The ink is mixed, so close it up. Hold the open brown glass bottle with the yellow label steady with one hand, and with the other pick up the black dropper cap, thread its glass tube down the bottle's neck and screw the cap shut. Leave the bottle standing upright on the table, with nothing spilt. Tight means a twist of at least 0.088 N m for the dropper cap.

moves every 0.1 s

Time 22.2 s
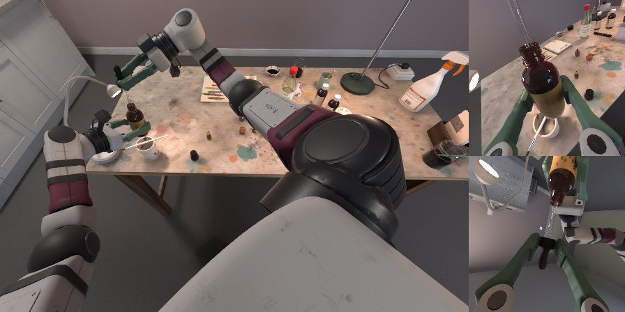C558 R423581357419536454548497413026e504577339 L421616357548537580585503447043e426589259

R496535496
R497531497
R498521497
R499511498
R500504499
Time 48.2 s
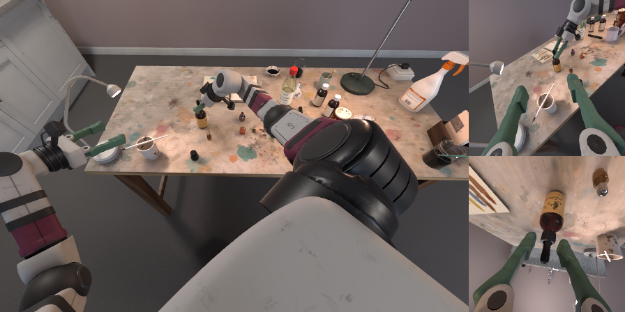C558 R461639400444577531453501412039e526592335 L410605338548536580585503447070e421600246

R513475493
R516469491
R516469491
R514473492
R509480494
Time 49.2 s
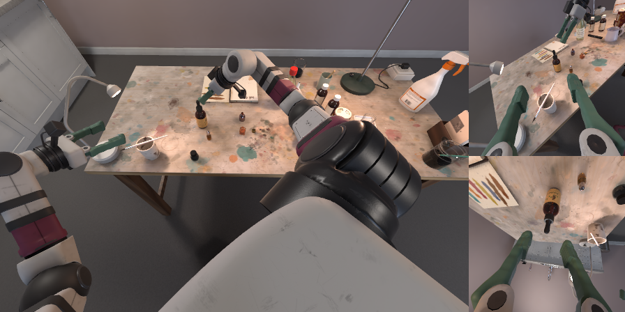C558 R470621394444577531453501412052e542589335 L410605338548536580585503447070e421599246

hold
hold
hold
hold
hold
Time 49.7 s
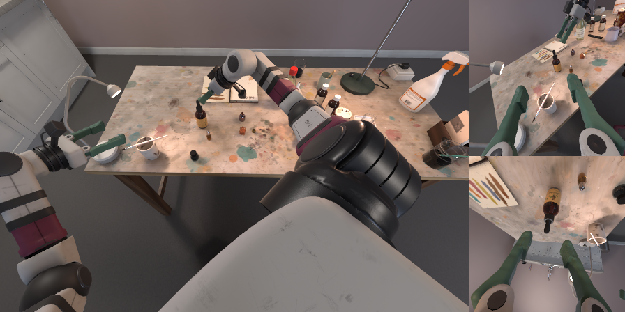C558 R470621394444577531453501412052e542589335 L410605338548536580585503447070e421599246

hold
hold
hold
hold
hold
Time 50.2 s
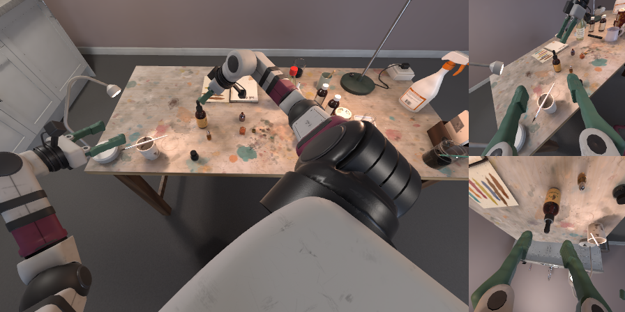C558 R470621394444577531453501412052e542589335 L410605338548536580585503447070e421599246

hold
hold
hold
hold
hold
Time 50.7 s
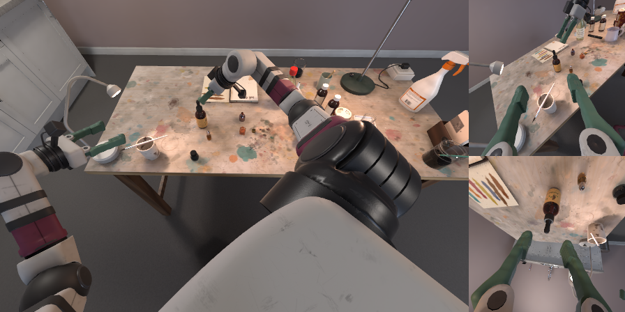C558 R470621394444577531453501412052e542589335 L410605338548536580585503447070e421599246

hold
hold
hold
hold
hold
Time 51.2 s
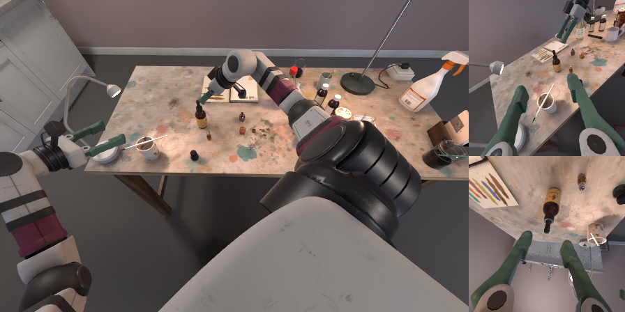C558 R470621394444577531453501412052e542589335 L410605338548536580585503447070e421599246

done
